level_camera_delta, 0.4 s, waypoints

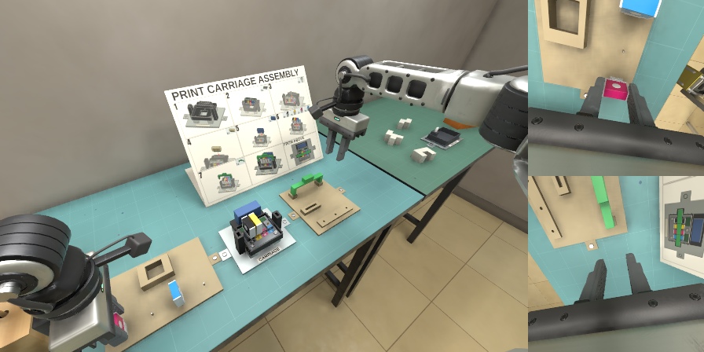R 196 347 508, 0 100 -1, -55 1 84, 30. L -235 407 116, 0 100 0, 54 0 -84, 33. Base. Camera 448, 0 65 76, 100 0 0

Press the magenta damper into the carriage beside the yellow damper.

R500500500501500500500 L505473504498499500467 B500500500
